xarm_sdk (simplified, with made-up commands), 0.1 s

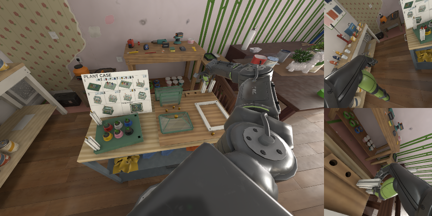R 432 -775 128, -20 -31 -93, 86 -51 -2, 19, tips 15 29 124, 23 63 125, 7 63 125, -10 40 59, -21 40 54. L 278 424 345, 0 0 -100, -100 0 0, 96, tips 15 12 123, 21 -106 124, 4 -106 125, -13 -107 122, -28 -104 102. Base. Head -39 48. Camera 82 -51 626, 53 -42 -74, -63 -78 0
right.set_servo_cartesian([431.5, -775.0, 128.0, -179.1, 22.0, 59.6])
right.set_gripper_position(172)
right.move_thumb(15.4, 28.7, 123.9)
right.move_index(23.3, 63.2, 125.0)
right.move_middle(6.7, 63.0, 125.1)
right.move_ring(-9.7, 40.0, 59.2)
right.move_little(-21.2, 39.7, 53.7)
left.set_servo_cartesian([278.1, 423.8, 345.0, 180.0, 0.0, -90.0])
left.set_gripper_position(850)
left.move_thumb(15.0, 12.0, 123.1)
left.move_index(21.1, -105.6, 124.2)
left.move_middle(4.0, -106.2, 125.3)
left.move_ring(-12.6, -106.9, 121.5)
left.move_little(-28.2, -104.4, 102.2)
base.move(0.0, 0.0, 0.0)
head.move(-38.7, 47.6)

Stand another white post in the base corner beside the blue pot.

right.set_servo_cartesian([431.9, -774.6, 149.4, -179.1, 22.0, 59.6])
right.set_gripper_position(39)
right.move_thumb(16.2, 40.4, 120.9)
right.move_index(22.4, 56.8, 123.2)
right.move_middle(6.3, 56.6, 122.8)
right.move_ring(-9.8, 40.9, 57.1)
right.move_little(-21.1, 40.4, 52.3)
left.set_servo_cartesian([278.2, 423.8, 345.0, 180.0, -0.1, -90.0])
